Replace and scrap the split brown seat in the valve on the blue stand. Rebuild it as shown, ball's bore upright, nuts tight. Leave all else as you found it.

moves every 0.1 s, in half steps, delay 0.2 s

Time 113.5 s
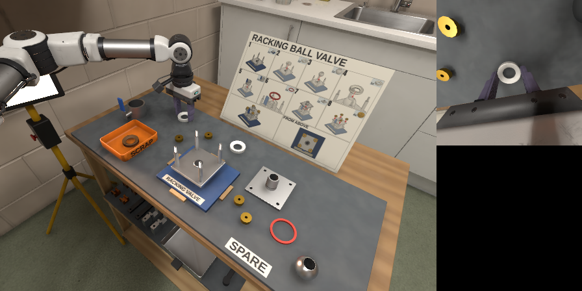C543 R480623414500600500420500560047e392564392

R510448460
R515438440
R519432427
R520434420
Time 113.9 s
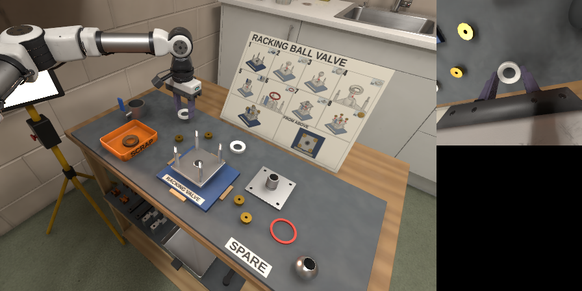C543 R482615408500600500420500560047e393558392

R522436417
R524438416
R524442413
R524450407
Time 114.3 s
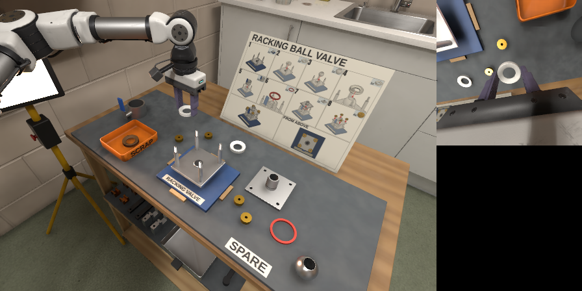C543 R486602393500600500420500560047e395552391

R523458404
R525470403
R525484403
R524504410
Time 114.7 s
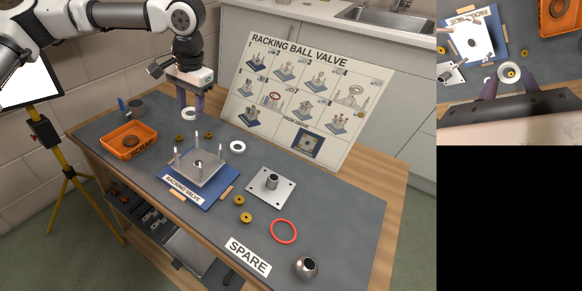C543 R491592373500600500420500560047e402545389

R520526426
R514552444
R510572460
R506576476
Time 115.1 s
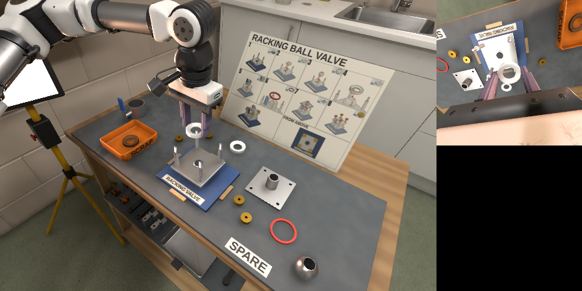C543 R496593353500600500420500560047e413543387

R502564489
R500542497
R500518500
hold
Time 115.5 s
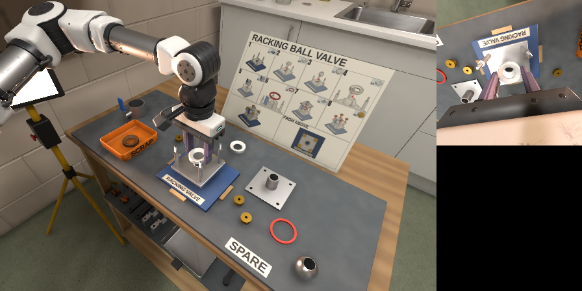C543 R497608349500600500420500560047e415549388

hold
R500500500
R500504500
R500508500
R500510500
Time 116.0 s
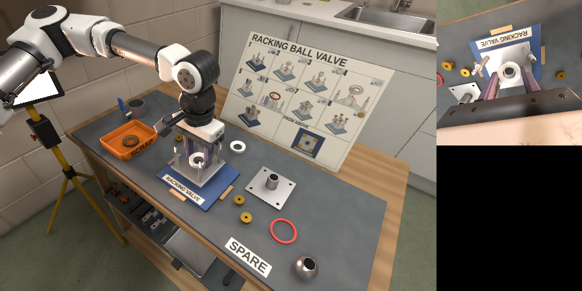C543 R497609349500600500420500560047e415549389

R500510500
R500508500
hold
hold
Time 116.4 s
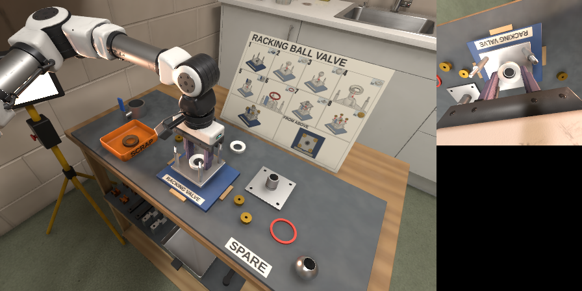C543 R497611349500600500420500560047e415550389

R500500500500500500514
R500500500500500500509
hold
hold
R500496500
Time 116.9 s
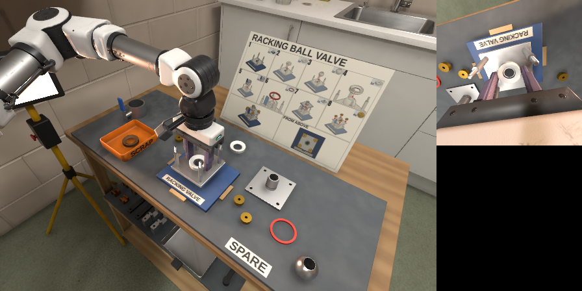C543 R497611349500600500420500560060e415550389

R501480499
R504460496
R516446482
R533442468
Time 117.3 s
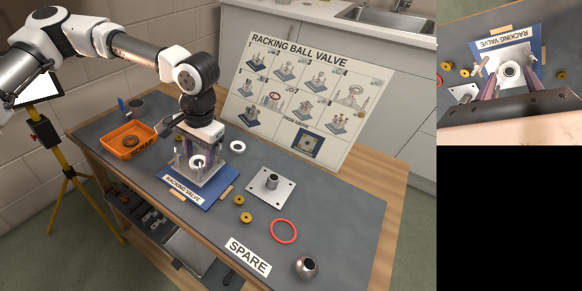C543 R497609349500600500420500560056e415550389

R555452447
R568464430
R578480419
R579490418
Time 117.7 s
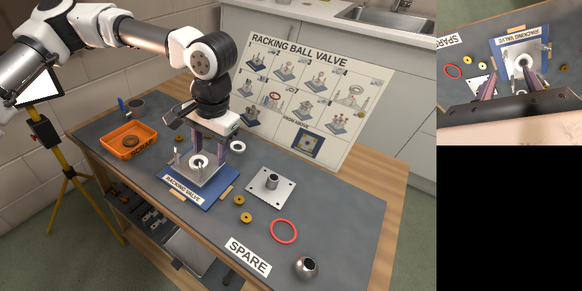C543 R505598340500600500420500560056e423544385

R579502418
R579508418
R579514418
R579518418
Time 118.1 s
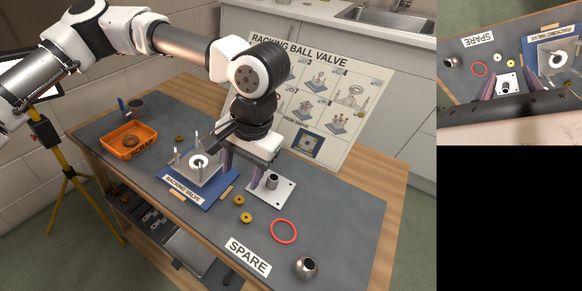C543 R522596323500600500420500560056e444542375

R578526419
R578530419
R575536422501500499500
R570542428
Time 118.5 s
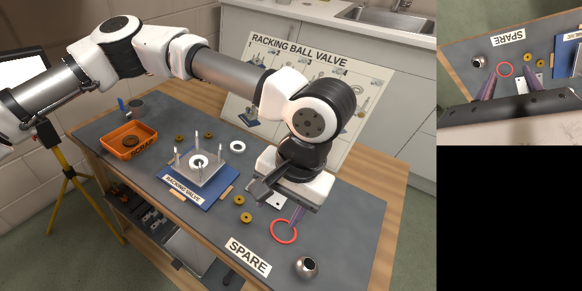C543 R538600305499600500420500560056e463545360

R553546446
R536544465
R518530487
R506512497
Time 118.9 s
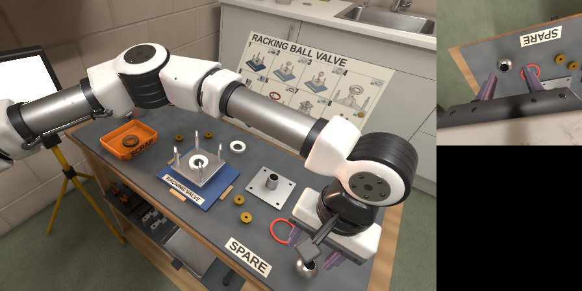C543 R552609291500600500420499560056e477552342

hold
hold
R501514499
R501530499
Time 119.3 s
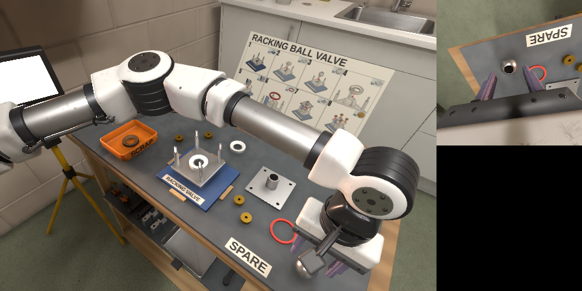C543 R552611290500600500420500560056e478553342

R500540500
R500538500
R500534500
R500526500
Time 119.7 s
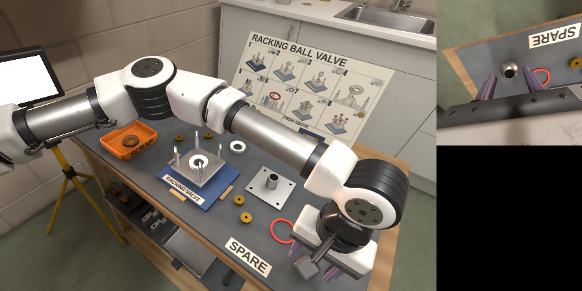C543 R552618290500600500420500560056e478557342

R500514500
hold
hold
hold
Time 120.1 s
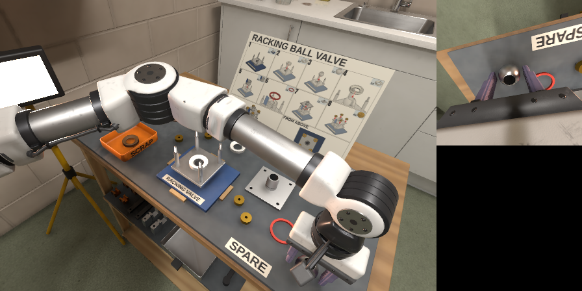C543 R553622290500600500420500560056e478558342

R499500501500500500481
hold
R500500500
hold
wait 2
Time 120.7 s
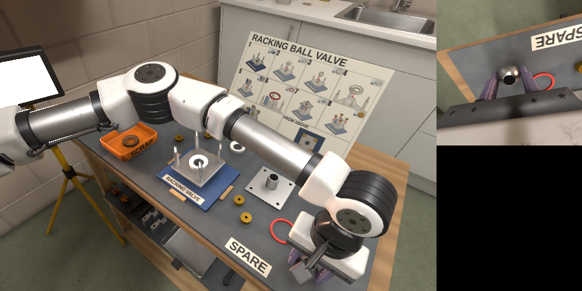C543 R552622290500600500420500560044e478558342

R497494503
R493482507500500500490
R481464521
R466452534
R454442550
